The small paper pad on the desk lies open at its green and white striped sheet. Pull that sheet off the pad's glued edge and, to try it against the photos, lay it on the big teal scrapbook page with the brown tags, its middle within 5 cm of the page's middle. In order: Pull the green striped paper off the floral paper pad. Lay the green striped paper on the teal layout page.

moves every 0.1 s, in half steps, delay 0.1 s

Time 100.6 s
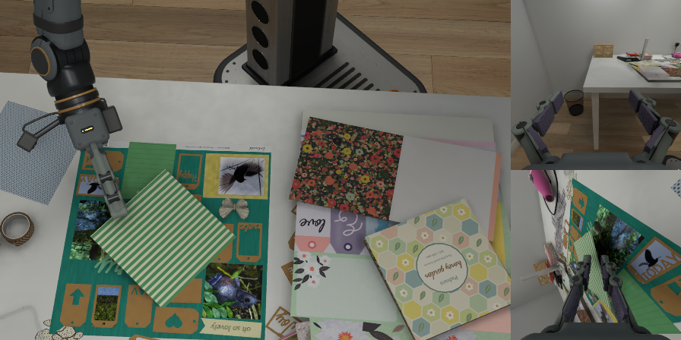C562 R448742366528568432475573563017e446634444 L670717477496507400400499504106e617663566

R501506501546500519500
R501504501542500518500
R501500499538500516500
R500498497534500515500
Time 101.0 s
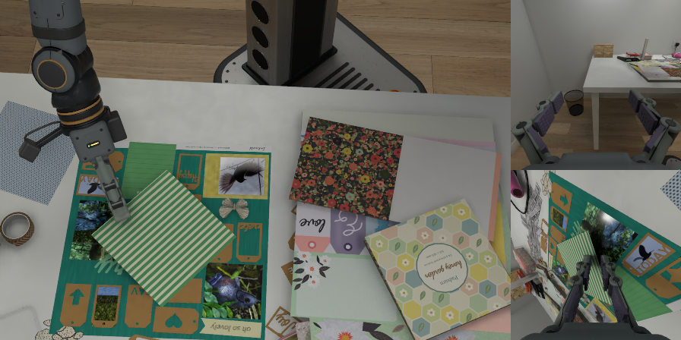C562 R448744366521585451469553579017e445627436 L670717477496507400400499504106e617663566

R502498496531500512500
R500498497532500513500
R500500497536500515500
R496502498542500518500
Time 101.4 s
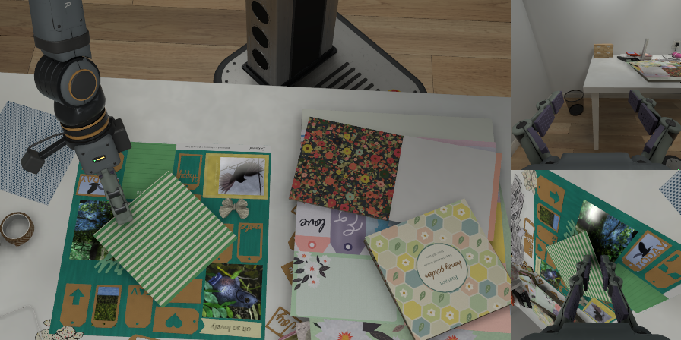C562 R449744365516593466465537586017e447625431 L670717477496507400400499504106e617663567

R493502498546502522500
R489502503542502521500
R486500514529502516500
R485498522
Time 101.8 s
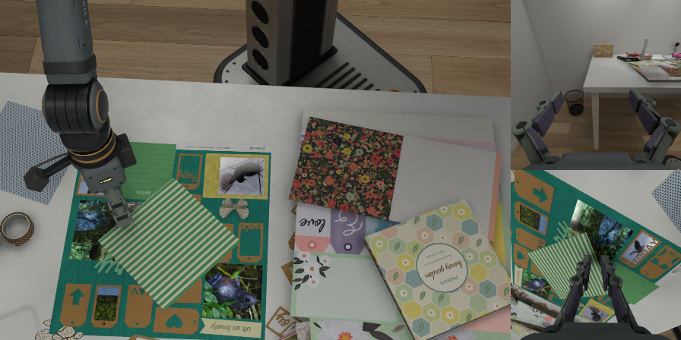C562 R449744365506599488463514592017e450630428 L670717477496507400400499504106e617663567

R491498522
hold
hold
hold
